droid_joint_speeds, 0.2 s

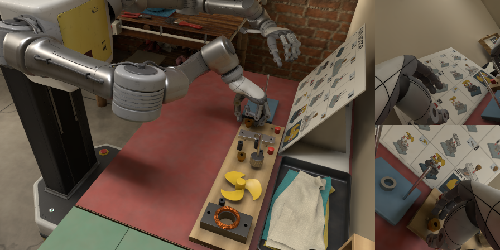R joints 87 31 -89 107 49 -81 96, 646 45 44, 0 -9 -100, 100 7 0, 37, tips 14 24 134, 25 77 135, 7 77 135, -11 44 72. L joints 26 69 -18 102 124 -27 -43, 690 325 119, 45 -58 -69, -54 43 -72, 39, tips 14 -23 134, 25 -79 136, 7 -79 135, -11 -80 132. Torso joints 558. Base. Camera 785 -778 677, -30 72 -63, 92 39 1

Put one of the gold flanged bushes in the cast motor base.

[0.06, 0.00, -0.08, -0.01, 0.03, 0.07, 0.05, 0.64, 0.000, 0.000, 0.000, 0.000, 0.000, 0.000, 0.000, 0.000, 0.000, 0.000, 0.000, 0.000, 0.01, 0.01, 0.00, 0.01, 0.00, 0.00, 0.02, 0.62, 0.000, 0.000, 0.000, 0.000, 0.000, 0.000, 0.000, 0.000, 0.000, 0.000, 0.000, 0.000, -0.007, 0.000, 0.000, 0.00]
